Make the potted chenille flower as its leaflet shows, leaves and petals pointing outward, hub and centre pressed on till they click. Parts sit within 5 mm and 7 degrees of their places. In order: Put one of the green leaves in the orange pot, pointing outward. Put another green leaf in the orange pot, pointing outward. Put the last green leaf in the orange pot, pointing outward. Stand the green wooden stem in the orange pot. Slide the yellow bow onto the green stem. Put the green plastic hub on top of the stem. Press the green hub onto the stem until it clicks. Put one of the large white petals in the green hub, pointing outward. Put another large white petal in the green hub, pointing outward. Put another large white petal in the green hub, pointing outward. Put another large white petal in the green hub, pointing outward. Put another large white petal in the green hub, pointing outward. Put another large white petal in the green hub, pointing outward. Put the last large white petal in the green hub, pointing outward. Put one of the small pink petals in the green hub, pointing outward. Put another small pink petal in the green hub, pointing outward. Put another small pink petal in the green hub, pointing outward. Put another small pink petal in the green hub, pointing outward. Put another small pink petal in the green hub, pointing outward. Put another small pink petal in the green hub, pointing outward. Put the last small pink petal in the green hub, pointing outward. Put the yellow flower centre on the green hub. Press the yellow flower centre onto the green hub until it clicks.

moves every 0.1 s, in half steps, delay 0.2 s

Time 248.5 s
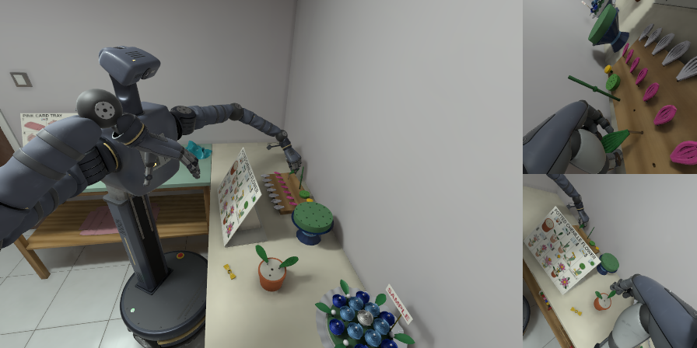C532 R446584377500600500585500553096t515488623i521606624m504606625r487607622l472604602e383580313 L559680550528596506459506591016t516475624i516432625m507457574r490460566l478460559e470598563

Lt500498499i500503499m499500499r500499499
Li500502499m500500498r500499498l501500499
Lt500496499i500504499r500500497l501500498
Lm500500498r500500497
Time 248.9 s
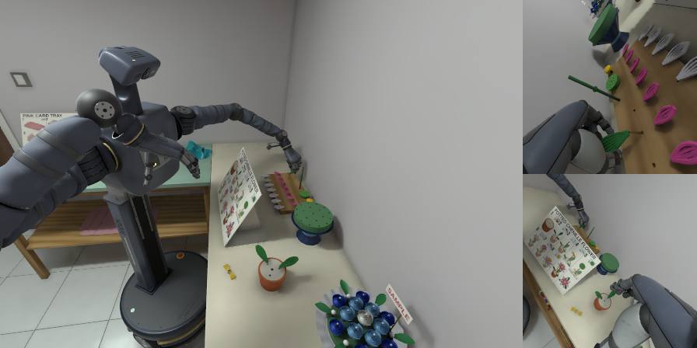C532 R446584377500600500585500553096t515488623i521606624m504606625r487607622l472604602e383580313 L559680550528596505459506591013t515474624i515435626m507457574r490460566l478460559e470598563

Lm500500498l500500498
hold
hold
L500492500
L500482500
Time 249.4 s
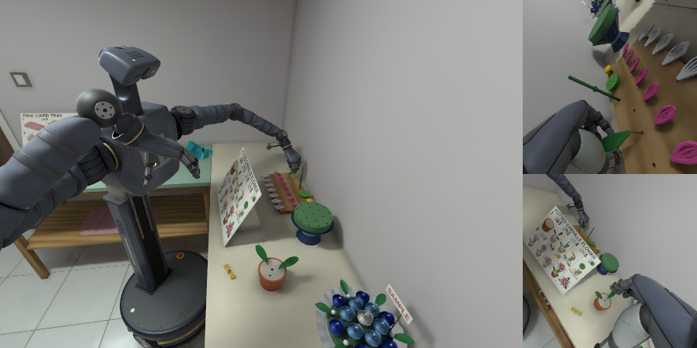C532 R446584377500600500585500553096t515488623i521606624m504606625r487607622l472604602e383580313 L559680550528596506459506591012t515473624i515436625m507457571r490460563l478460557e470598563

L500478500
L498478498500502500500
L493478491500512502500
L490478481498526502500
